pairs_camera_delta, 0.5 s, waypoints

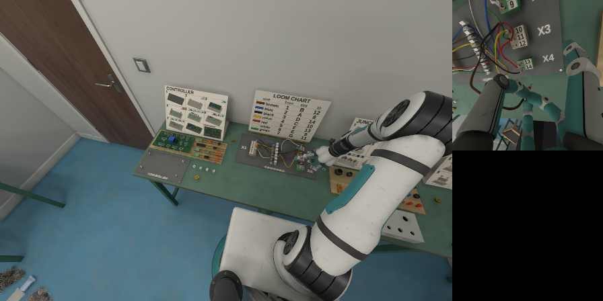R 467 74 893, -23 46 86, 10 89 -45, 1, tips 0 -9 132, 89 -29 145, 5 3 129, -5 8 135, -89 -29 145. Base. Camera 1760, 0 -55 -83

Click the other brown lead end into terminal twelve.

position x=+3 y=-13 z=+9 rotation rx=+0.5 ry=+12.5 rz=+26.6 grip=-1 thumb thumb_x=+0 thumb_y=+9 thumb_z=-7 index index_x=+0 index_y=+0 index_z=+0 middle middle_x=-4 middle_y=-1 middle_z=-3 ring ring_x=+7 ring_y=-10 ring_z=-9 little little_x=+0 little_y=+0 little_z=+0 | base forward=+0 left=+0 turn_left=+0.0
